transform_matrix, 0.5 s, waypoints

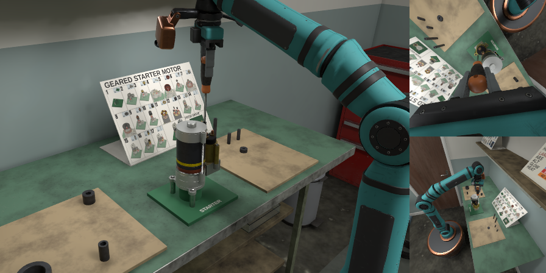R 580 -60 378, 0 0 -100, -80 60 0, 31. Base. Camera 8 739 654, 52 -73 -44, -80 -59 4
matrix: -0.597 -0.802 0.001 0.580 -0.802 0.597 -0.004 -0.060 0.002 -0.003 -1.000 0.378; gripper: 0.031
base: 0.000 0.000 0.000

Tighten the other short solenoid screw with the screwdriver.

matrix: 0.200 -0.980 -0.006 0.592 -0.980 -0.200 -0.003 -0.063 0.002 0.006 -1.000 0.366; gripper: 0.022
